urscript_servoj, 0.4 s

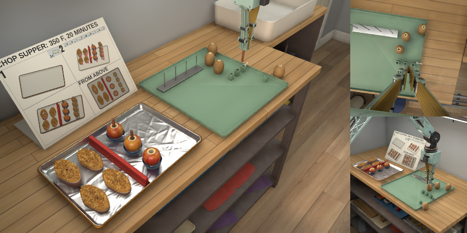R joints 12 39 98 0 42 -13, 811 -173 147, 1 0 -100, 1 -100 0, 7. Torso joints 158. Camera 211 810 728, 54 -53 -65, -71 -71 -1
servoj([0.2169, 0.6847, 1.7145, -0.0010, 0.7329, -0.2263])
rq_move(244)
set_torso([0.158])

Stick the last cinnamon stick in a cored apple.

servoj([0.0871, 0.6341, 1.7873, -0.0019, 0.7173, -0.1034])
rq_move(255)
